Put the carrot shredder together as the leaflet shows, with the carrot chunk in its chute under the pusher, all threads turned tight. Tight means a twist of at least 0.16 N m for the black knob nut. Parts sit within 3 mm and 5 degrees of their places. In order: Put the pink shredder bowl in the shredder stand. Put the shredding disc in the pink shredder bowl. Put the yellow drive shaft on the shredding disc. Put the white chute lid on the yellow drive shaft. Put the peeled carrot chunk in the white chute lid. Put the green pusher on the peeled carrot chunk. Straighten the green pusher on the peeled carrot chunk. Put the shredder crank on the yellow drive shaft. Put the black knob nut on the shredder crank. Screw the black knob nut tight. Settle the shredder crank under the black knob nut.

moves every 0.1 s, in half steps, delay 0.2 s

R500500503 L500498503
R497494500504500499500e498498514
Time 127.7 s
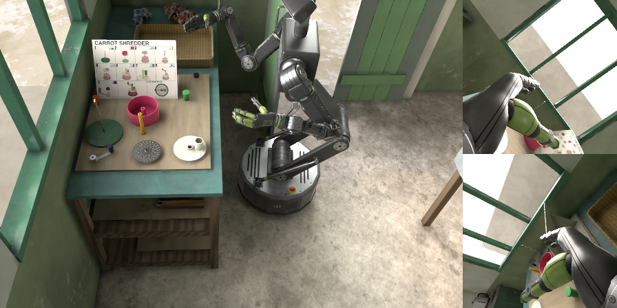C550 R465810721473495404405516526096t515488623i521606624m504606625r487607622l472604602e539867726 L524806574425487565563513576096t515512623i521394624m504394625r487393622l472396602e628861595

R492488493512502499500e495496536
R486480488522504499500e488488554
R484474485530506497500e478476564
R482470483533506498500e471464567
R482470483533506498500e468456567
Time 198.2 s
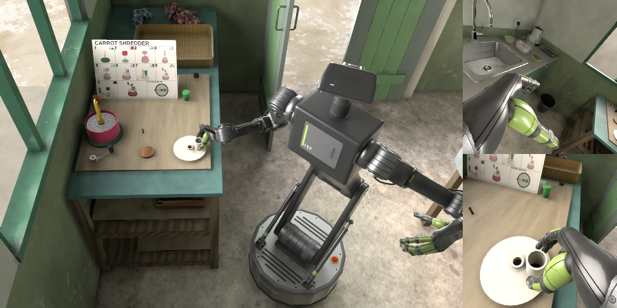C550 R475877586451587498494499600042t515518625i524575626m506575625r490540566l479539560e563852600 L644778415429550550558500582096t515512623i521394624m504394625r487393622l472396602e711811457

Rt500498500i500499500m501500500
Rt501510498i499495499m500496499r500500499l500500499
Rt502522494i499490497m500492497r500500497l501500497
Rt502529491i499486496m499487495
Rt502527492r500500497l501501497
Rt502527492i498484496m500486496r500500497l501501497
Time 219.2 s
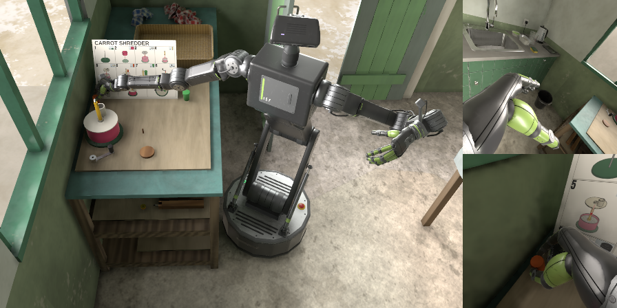C550 R338877663437574476464499593013t515527624i515566625m506544570r490541562l479539556e451825637 L633778500419550530535500594096t515512623i521394624m504394625r487393622l472396602e687811558

R502490499
R502478499m500500497r500501498l500501498
R502460496
R504440492m500500497r499501498
R510424483
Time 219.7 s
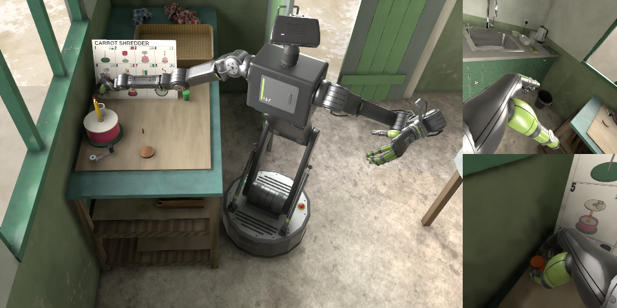C550 R338874662437574477464499593013t515527624i515566625m506544565r490541558l479540553e452827638 L633778500419550530535500594096t515512623i521394624m504394625r487393622l472396602e687811558

R516410468m500501498r499501499l500501499e520516517
R522410453500498500500
R527416442
R533428430
R535438421500498500500
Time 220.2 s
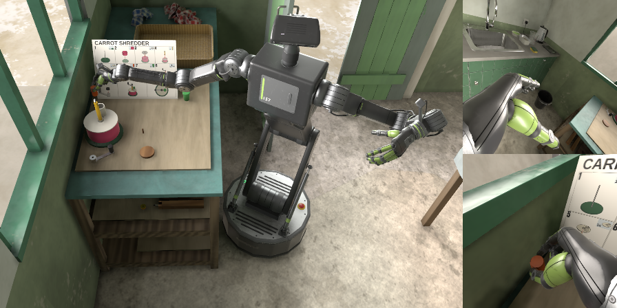C550 R342853654437574476463499593013t515527624i515566625m506545562r490542556l478541551e457832641 L633778500419550530535500594096t515512623i521394624m504394625r487393622l472396602e687811558

R536450415
R538460411499498498500e504514479
R538472414
R534484422500498500500
R527494437
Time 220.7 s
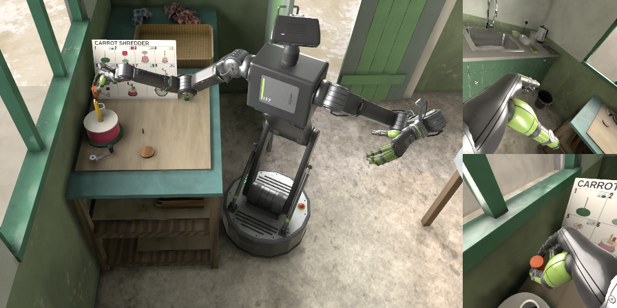C550 R352839633438574476463499593013t515527624i515566625m506545562r490542556l478541551e459837636 L633778500419550530535500594096t515512623i521394624m504394625r487393622l472396602e687811558

R519500453
R511500472
hold
R500498497t500510498r500501499
hold
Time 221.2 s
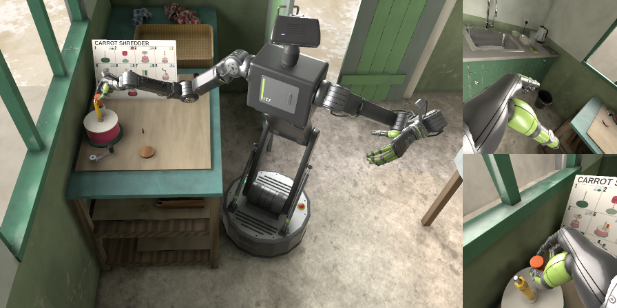C550 R357838620438574476462499592013t515527624i515566625m506545562r490542556l478541551e460839631 L633778499419550530535500594096t515512623i521394624m504394625r487393622l472396602e687811558

hold
hold
hold
R498500501
hold
hold
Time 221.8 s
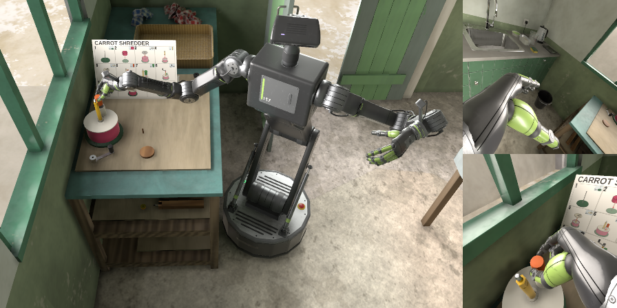C550 R357838620438574475462499592013t514527624i515566625m506545562r490543556l478541551e460839631 L633778500419550530535500594096t515512623i521394624m504394625r487393622l472396602e687811558

hold
R502500499
R503504500500500503500
R503508500498500504500
R503510500498500504500
R502510499
R502510499
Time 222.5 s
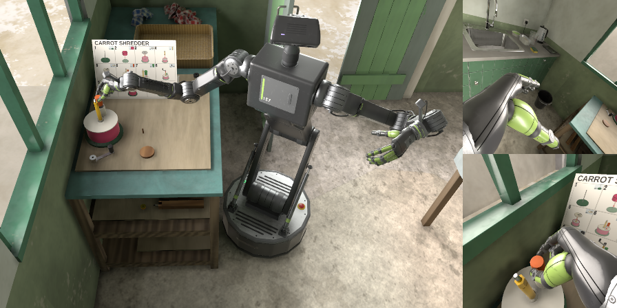C550 R357840620436573475462499592013t514527624i515566625m506545562r490543556l478541551e462841631 L633778500419550530535500594096t515512623i521394624m504394625r487393622l472396602e687811558

R500510500
R500510500
R499506498
hold
hold
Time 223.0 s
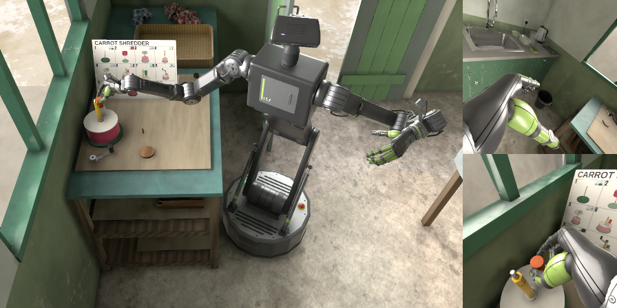C550 R357843620436572475462499592013t514527624i515566625m506545562r490543556l478541551e463842631 L633778500419550530535500594096t515512623i521394624m504394625r487393622l472396602e687811558

hold
R502514499500500503500
R503528500498500504500e516512508
R501532502
R500522500
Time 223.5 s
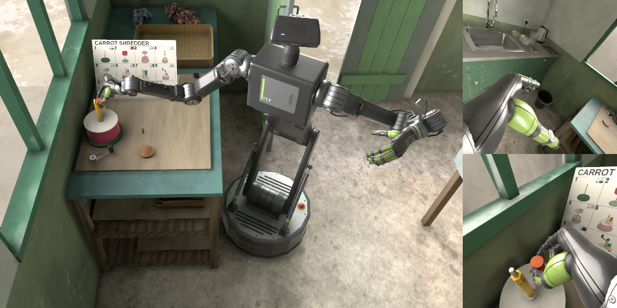C550 R358846620435571474462499592013t514527624i515566625m506545562r490543556l478541551e465843632 L633778499419550530535500594096t515512623i521394624m504394625r487393622l472396602e687811558

R500514500
hold
hold
hold
R500498497500500503500t501505499i501494499
Rt501500500i500499500
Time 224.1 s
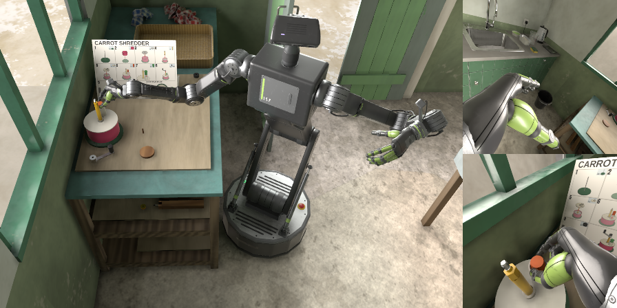C550 R358849620435571474462499592013t514527624i515566625m506545562r490543556l478541551e466844632 L633778500419550530535500594096t515512623i521394624m504394625r487393622l472396602e687811558

Rt500498500i500502500
Rt500496500i500504500
Rt500494500i500506500m500499503r500499502l500499502
R501496502i500505500m500499507r501497503l500499504
R516482508m500498507r500498506l500499503
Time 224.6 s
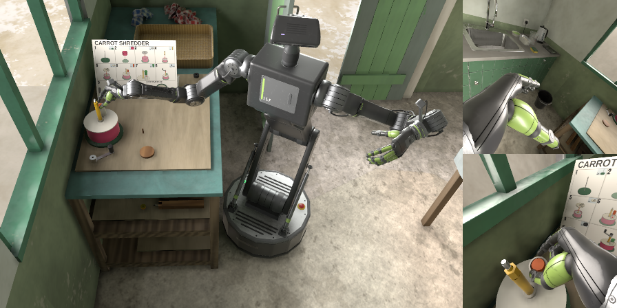C550 R358849620434570474462498592020t514523624i515571625m506544563r490542556l478541552e466845632 L633778500419550530535500594096t515512623i521394624m504394625r487393622l472396602e687811558

R534464515499498498500m500500506r500499504l501499505
R552448523500498497500m500500505
R566442531502494499500r500500502l501499504
R576452541502486496500r500500502l500500502e539510551
R581468551502478493500m500501501r500500502e551512561
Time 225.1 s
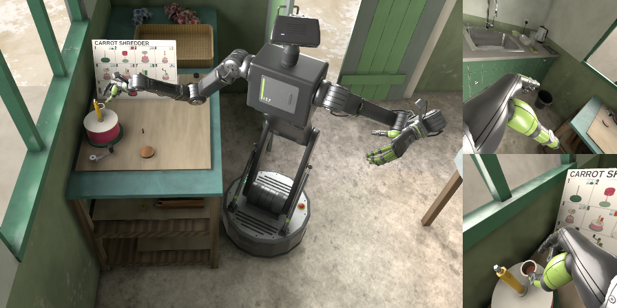C550 R368839624435571473460499592024t514520624i515574625m506543573r490540562l479539558e471847637 L633778500419550530535500594096t515512623i521394624m504394625r487393622l472396602e687811558

R579486555504470495500r500500502e564514562
R577500555505466494500r500500502e572514559
R574506552505464494500e573508557
R572508549505464494500e573502553
R571508544505466494500e573498547
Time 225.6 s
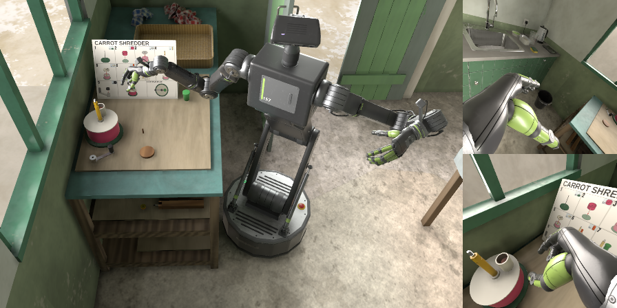C550 R390836638448575459437499577024t514520624i515574625m506544574r490540566l478539559e488850653 L633778500419550530535500594096t515512623i521394624m504394625r487393622l472396602e687811558

R573508543506466495500e575492546
R573508540506464495500
R573508537506464495500
R576508538506466495500
R579510538506466495500
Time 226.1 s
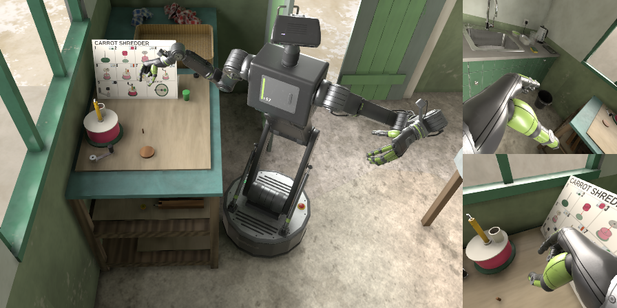C550 R412838649467580449415498553024t514520624i515574625m506544574r490540566l478539559e508848664 L633778500419550530535500594096t515512623i521394624m504394625r487393622l472396602e687811558

R581518544506466495500
R579526551505468496500
R572534556503474498500
R566542561504478499500
R560548563504482499500e548494491
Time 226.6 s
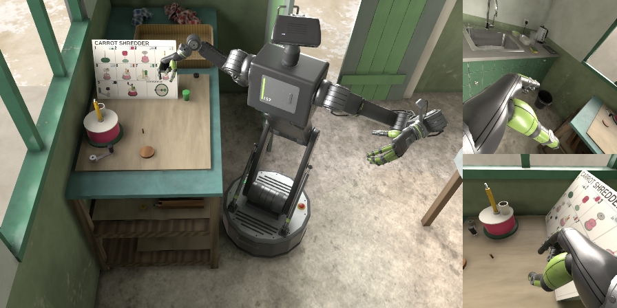C550 R434844662484583447404499527024t514520624i515574625m506544574r490540566l478539559e529843668 L634778500419550530535500594096t515512623i521394624m504394625r487393622l472396602e687811558

R555552566503486498500e538496491
R551552564502488499500
R545548559503488500500
R536538548503492500500e507504492
R524526532502494499500e492514489
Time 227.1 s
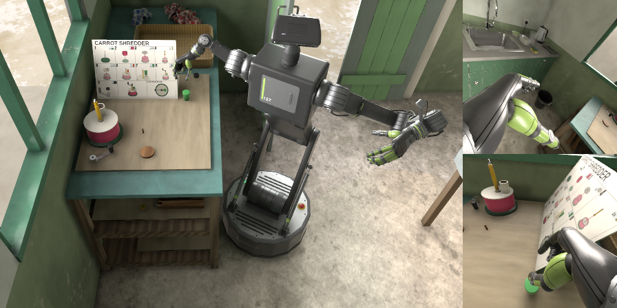C550 R450857680491585447401498514024t514520624i515574625m506544574r490540566l478539559e539841667 L634778500419550530535500594096t515512623i521394624m504394625r487393622l472396602e687811558

R511514514e491510492
hold
hold
R497500500502500499500
R496502498t500494500i500506500
R496514491t500490500i500510500
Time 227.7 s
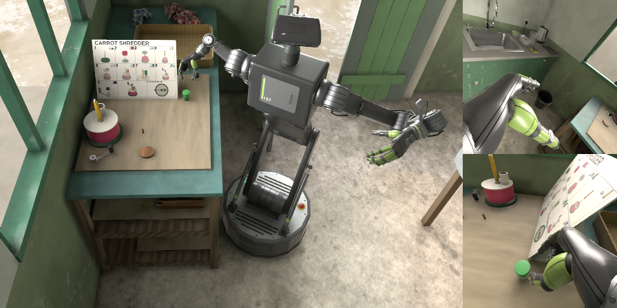C550 R454861684493585448401499511024t514520624i515574625m506544574r490540566l478539559e538843665 L634778500419550530535500594096t515512623i521394624m504394625r487393622l472396602e687811558

R494526482502502499500e492522476
R494538475e479540456
R493546470502500499500t501498500e473544445
R494546472e475538446
R495540476e477532452
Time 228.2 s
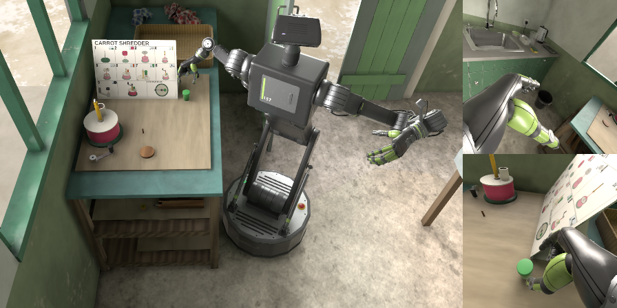C550 R453867680493586449401499512039t514510624i515584625m506544574r490540566l478539559e534850656 L634778500419550530535500594096t515512623i521394624m504394625r487393622l472396602e687811558

R496530481e484522465
R498520487e488514474
R500510493
R498504497
hold
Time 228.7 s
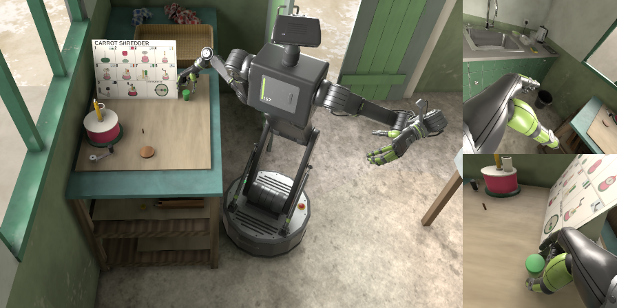C550 R453876675494586449401499511039t515509624i515584625m506544574r490540566l478539559e530856648 L634778500419550530535500594096t515512623i521394624m504394625r487393622l472396602e687811558

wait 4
R496500498
hold
hold
R497500500
hold
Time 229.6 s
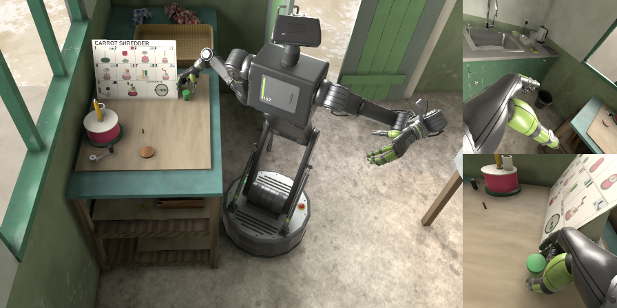C550 R453876675494586449401499511039t515509624i515584625m506544574r490540566l478539559e530856648 L634778500419550530535500594096t515512623i521394624m504394625r487393622l472396602e687811558

Rt500512500i500488500
hold
Rt500511500i500489500
Rt500502500i500497500
Rt500506499i501493499m500500498r500500498l501500498
Rt501510498i502489498m500500497r500500497
Rm500500497r500500497l501500497
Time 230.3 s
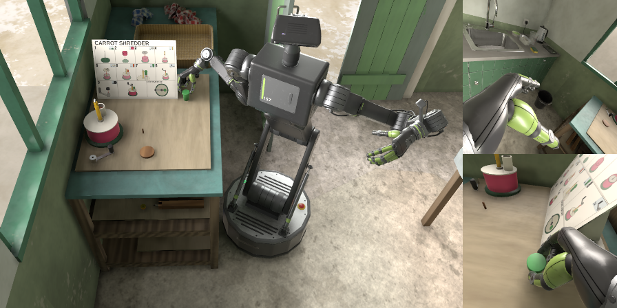C550 R453876675494586449401499511022t515521625i515572625m506544574r490540566l478539559e530856648 L634778500419550530535500594096t515512623i521394624m504394625r487393622l472396602e687811558

Rt501511498i501488498m500500497r500500497
Rm500500497r500500497l500500498
Rm500500497r500500497l500500498
Rm500500497r500500497l500501498
R497490500t501509498i501491498m500500497r500501497l500501498
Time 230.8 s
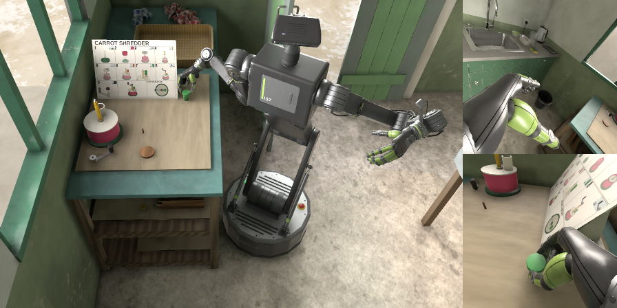C550 R453876675494586449401499511020t515522624i515570626m507544569r490540561l479540555e530856648 L634778500419550530535500594096t515512623i521394624m504394625r487393622l472396602e687811558

R499474498t501508499i501492498m500500497l500501498
R494454495502504499500m500500497l500501498
R483436488502510499500m500501498r500501499
R470424477499516498500t501509498e478502507
R456422465499522498500m500501499r499501499
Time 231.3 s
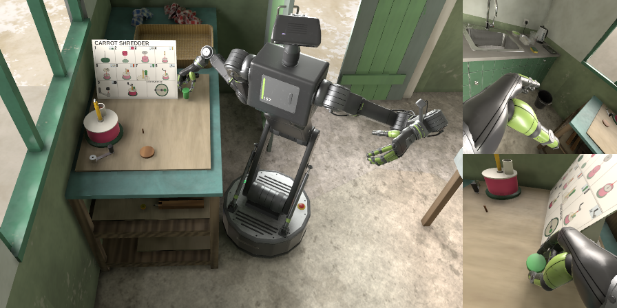C550 R452869674493586450401500514021t515521625i515570625m507544564r490541557l478541552e530855650 L634778500419550530535500594096t515512623i521394624m504394625r487393622l472396602e687811558

R446424458500528500500t501510498r499501499
R437428453500530500500t501511498i501490498r500501499
R430438450500528500500i501489498r500501499l500500499
R423450451498528501500e428504491
R416458448498528501500t501511498e419502486
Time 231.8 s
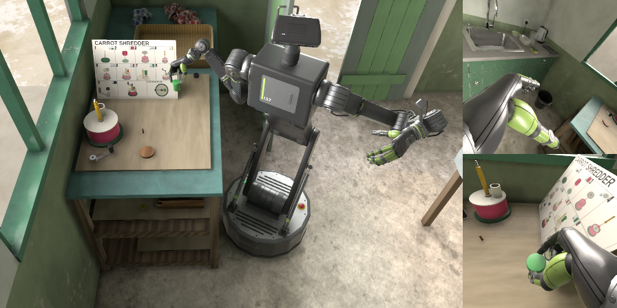C550 R438849664482586453407500536021t515522624i515570625m507545563r490542556l478541551e518856650 L634778500419550530535500594096t515512623i521394624m504394625r487393622l472396602e687811558

R413466448500526500500
R410472447500526500500t500510499i501490498
R410476450500526500500
R410480450500524500500t500508498i501491498
R409484449501522502500t501507499i501493499
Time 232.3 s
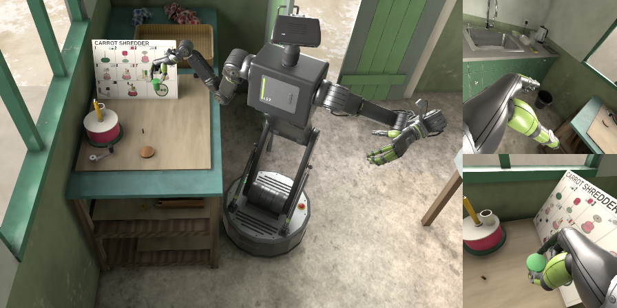C550 R414839651470586458418500558021t515522625i515570625m507545563r490543556l478541551e496855647 L633778500419550530535500594096t515512623i521394624m504394625r487393622l472396602e687811558

R407486450501522502500t501505499i501495499m500499501r500500501l501500501
R409486449500522500500m500499503r500500502l501500502
R409490449500520500500r500499503l501499502
R406494445501520502500t500506499m500500502
R409498446500518503500t500508498i501493498e437464470
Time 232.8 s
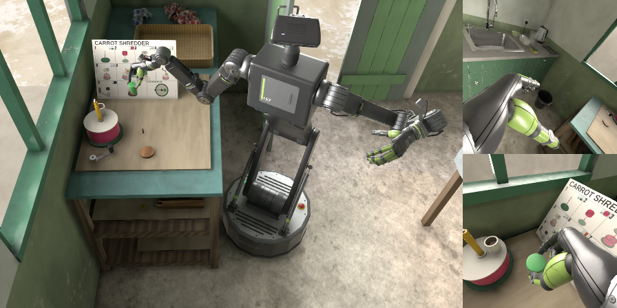C550 R389835638462586465432500574021t515521625i515570626m507544565r490542557l479541552e475848640 L633778500419550530535500594096t515512623i521394624m504394625r487393622l472396602e687811558

R411502445498516501500i501492498m500500499r500501499l500501499e442462469
R417506450500512500500t501510498i501490498m500500498r500501498
R425508454500510500500t501511498i501489498
R441508462500508500500m500501498r500501498l500500499
R460504473498506501500
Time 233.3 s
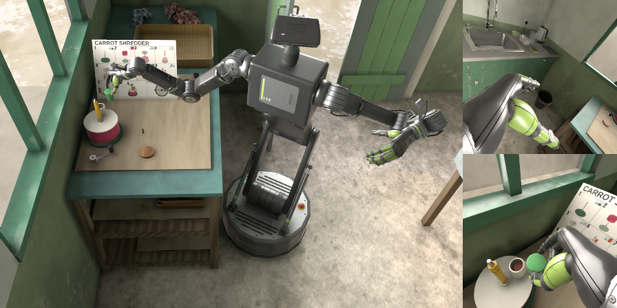C550 R365836625457586472444499583020t515522624i515570625m507544564r490542557l478541552e459838631 L633778500419550530535500594096t515512623i521394624m504394625r487393622l472396602e687811558

R475502484
hold
hold
R502502499500500500500
hold
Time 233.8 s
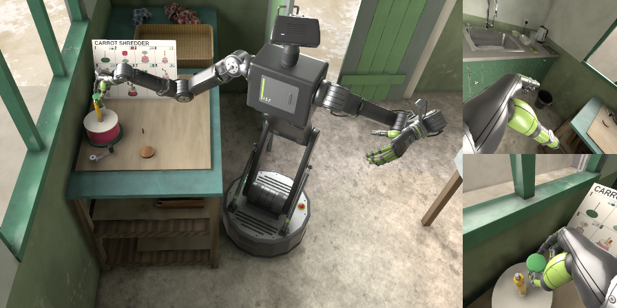C550 R356837620456586473447499585021t515522624i515570625m507545563r490543556l478541551e455835628 L633778499419550530535500594096t515512623i521394624m504394625r487393622l472396602e687811558

hold
hold
R502498499
hold
R503498500
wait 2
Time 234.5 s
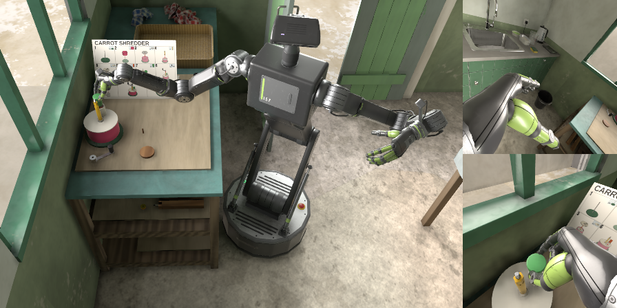C550 R357837620456586473447499585021t515522624i515570625m507545563r490543556l478541551e456835628 L633778500419550530535500594096t515512623i521394624m504394625r487393622l472396602e687811558

hold
R499500498502500499500
R500504500504500495500
R500506500505500494500
R500506500504500495500
R500506500502500496500
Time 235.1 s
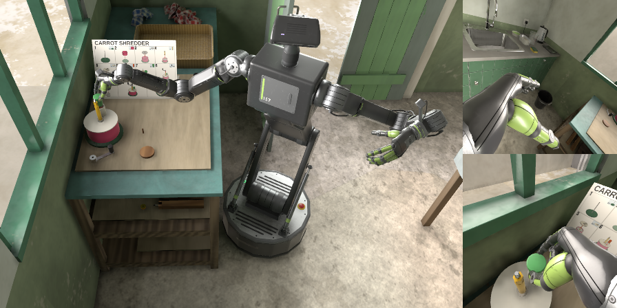C550 R357838620458587474447499585021t515522624i515570625m507545563r490543556l478541551e455834628 L633778500419550530535500594096t515512623i521394624m504394625r487393622l472396602e687811558

R500506500502500496500
R500506500
R500506500
R500508500
R500508500
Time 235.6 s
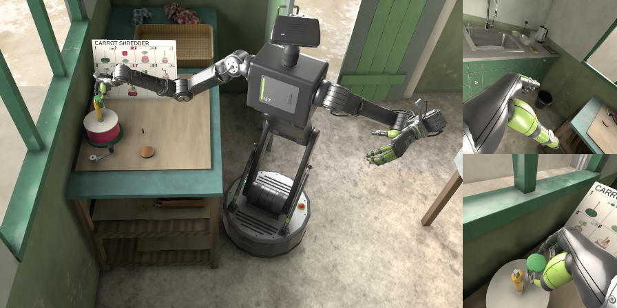C550 R357840620461589476447499585021t515522624i515570625m507545563r490543556l478541551e455834628 L633778500419550530535500594096t515512623i521394624m504394625r487393622l472396602e687811558

hold
R500498500
hold
hold
hold
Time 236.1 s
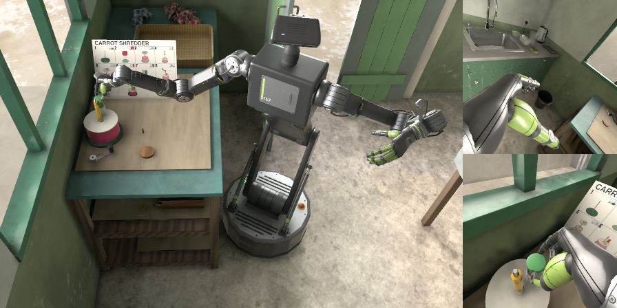C550 R357840620461589476447499585021t516522624i515570625m507545563r490543556l478541551e455834628 L633778499419550530535500594096t515512623i521394624m504394625r487393622l472396602e687811558

hold
hold
R502508499
R502516499499500498500
R502522499
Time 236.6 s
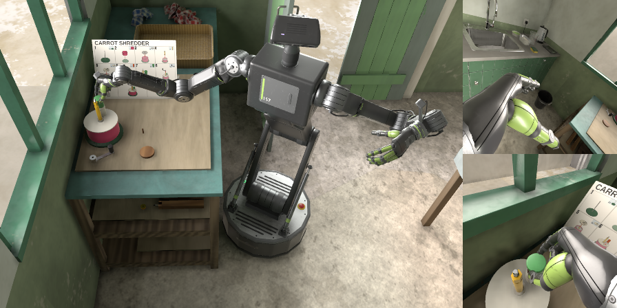C550 R357841620461589476447499585021t516522624i515570625m507545563r490543556l478541551e455834628 L633778500419550530535500594096t515512623i521394624m504394625r487393622l472396602e687811558

R502524499t498511498
R502522499
R498508501t497511498
Rt501507499
Rt500493502i499509502m500498512r500497510l501498509
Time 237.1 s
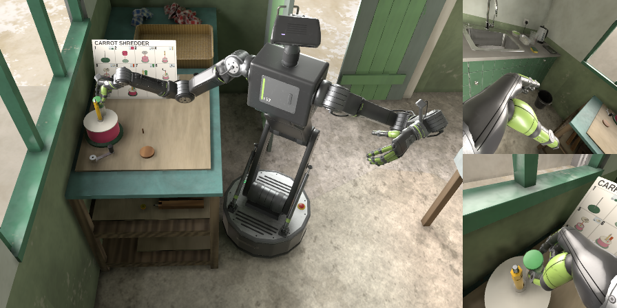C550 R357844620462589476447500585010t515529623i516562624m507545563r490543556l478541551e456836627 L633778499419550530535500594096t515512623i521394624m504394625r487393622l472396602e687811558

hold
hold
hold
hold
R505486504t500493500i500507500
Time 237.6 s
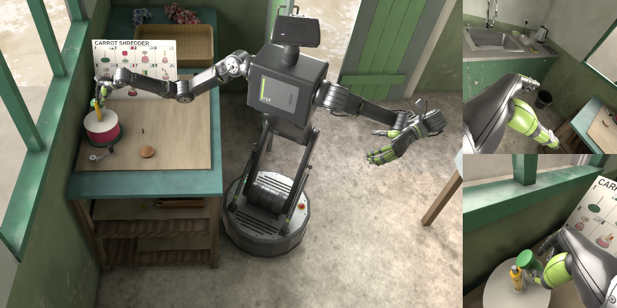C550 R357844620462589476447500585017t515524624i515570625m507543574r490540566l479539560e456836627 L633778499419550530535500594096t515512623i521394624m504394625r487393622l472396602e687811558

R510472507t501488500i500512500
R513460510496492498500
R510458513492484496500t500494500
R498468514488478494500
R487482510486472491500
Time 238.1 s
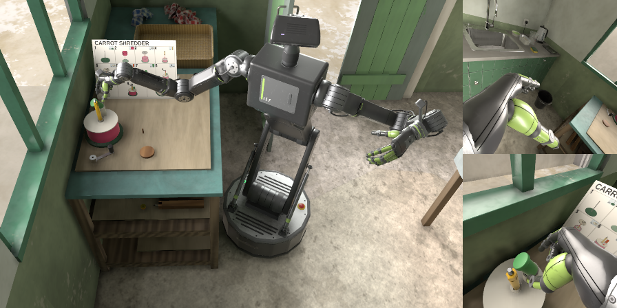C550 R359837622464589471442503582035t515513625i515581625m507543575r490540566l479539560e455834629 L633778499419550530535500594096t515512623i521394624m504394625r487393622l472396602e687811558

R481492504484468489500
R478496504484468489500
R478498504484468489500
R480500503484470489500
R478502501486470488500
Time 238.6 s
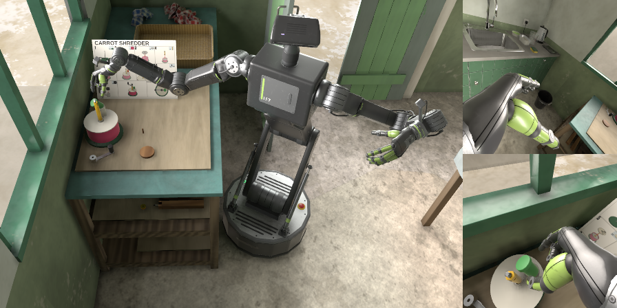C550 R355835623484585450423521560035t515512625i515582625m507543575r490540566l479539560e450825632 L633778500419550530535500594096t515512623i521394624m504394625r487393622l472396602e687811558

R478502501488470487500
R480502500489472488500
R484502499491478492500
R487500500495486494500
R493500500496492495500
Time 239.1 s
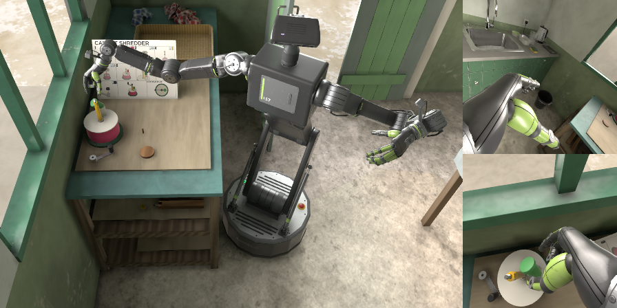C550 R351836623508579439414536535035t515512625i515582625m507543575r490540566l479539560e442807635 L633778500419550530535500594096t515512623i521394624m504394625r487393622l472396602e687811558

hold
R500498500
hold
hold
R503508490
R506518481501500502500
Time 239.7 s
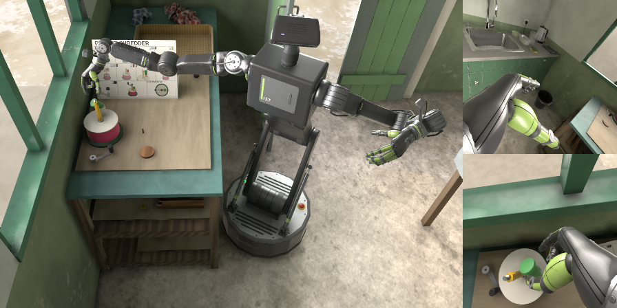C550 R350836624512578438413538532035t515512625i515582625m507543575r490540566l479539560e440801634 L633778500419550530535500594096t515512623i521394624m504394625r487393622l472396602e687811558

R506526475
R506528475
R504524479
R504516485
hold
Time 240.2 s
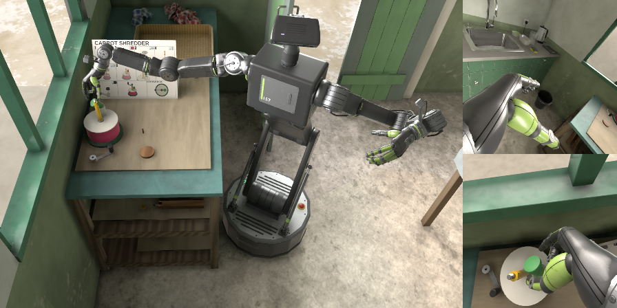C550 R351842619511578439413538532035t515512625i515582625m507543575r490540566l479539560e442809632 L633778500419550530535500594096t515512623i521394624m504394625r487393622l472396602e687811558

R503500498
hold
hold
Rt500508500i500494500
Rt500512500i500488500
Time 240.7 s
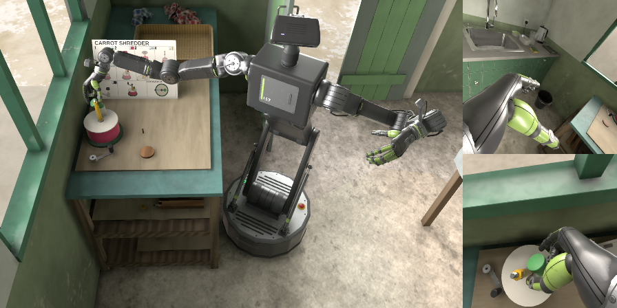C550 R352844618511578439413538532035t515512625i515582625m507543575r490540566l479539560e442810632 L633778500419550530535500594096t515512623i521394624m504394625r487393622l472396602e687811558

Rt500502500i500498500
Rt500506499i500495499m500500499r500500499l500500499
Rt501512498i501490498m500500497r500500497l500500497
Rt501517497i501485497
Rm500500497r500500497l501500497
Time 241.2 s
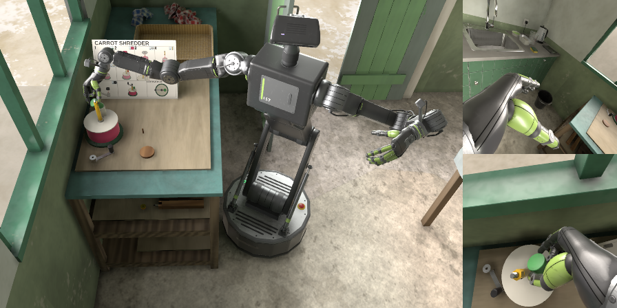C550 R352844618511578439413538532020t515523624i515572625m507543573r490540565l479539559e442810632 L633778500419550530535500594096t515512623i521394624m504394625r487393622l472396602e687811558

Ri502487497m500500497r500500497
Ri502486497m500500497r500500497l501501498
Rm500500497r500500497l500500498
Rm500500497l500500498
Rt501514497m500500497r500501497l500500498
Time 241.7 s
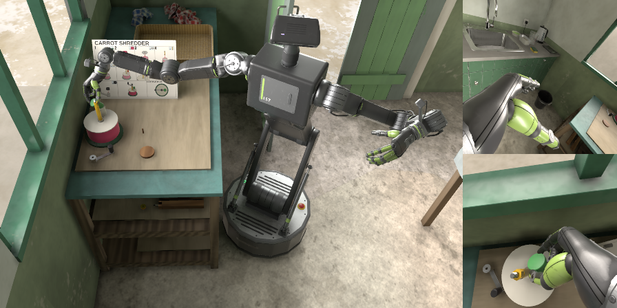C550 R352844618511578439413538532019t515523624i515571625m507543568r490540560l479540555e442810632 L633778500419550530535500594096t515512623i521394624m504394625r487393622l472396602e687811558

hold
Rm500500497l500501498
R502492499500498503500
R503488500496498505500m500501498r499501499
R506486501491500512500
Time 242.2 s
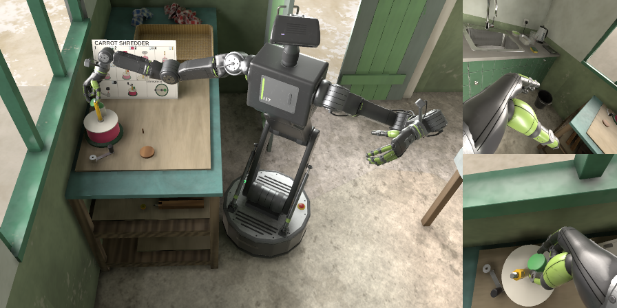C550 R352843618511578439412537531019t515523624i515571625m507543564r491541557l479541552e442810632 L633778500419550530535500594096t515512623i521394624m504394625r487393622l472396602e687811558

R507488502489500516500m500501499r499501499l500501499
R509490506486500518500
R510488507484500522500
R512490506482500523500
R512492506482500523500
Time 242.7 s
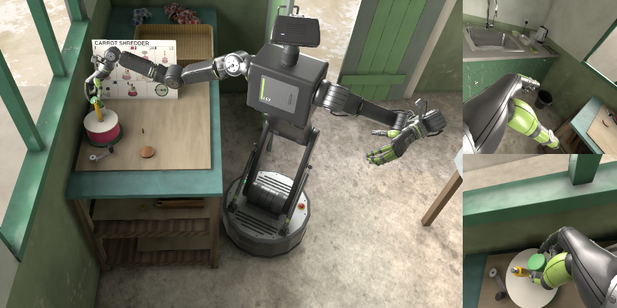C550 R353840618500572431408526528020t515523624i515571625m507545562r490542556l478542551e448821633 L633778500419550530535500594096t515512623i521394624m504394625r487393622l472396602e687811558

R509496506482500523500
R509498506482500523500
R509498506482500523500
R509498506484500522500
R511498504486500518500
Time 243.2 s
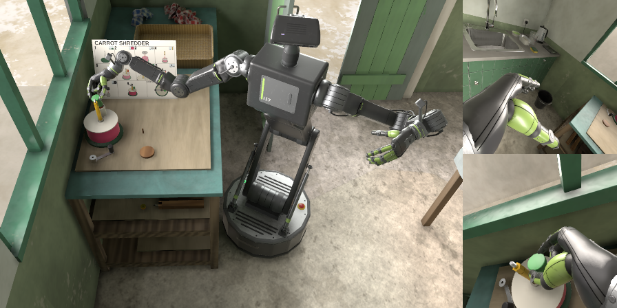C550 R355839620485558420404509525020t515523624i515571625m507545562r490542556l478542551e454833631 L633778500419550530535500594096t515512623i521394624m504394625r487393622l472396602e687811558

R508498504489500516500
R505500504493500510500
R504500502495500506500
hold
R502500499498500501500
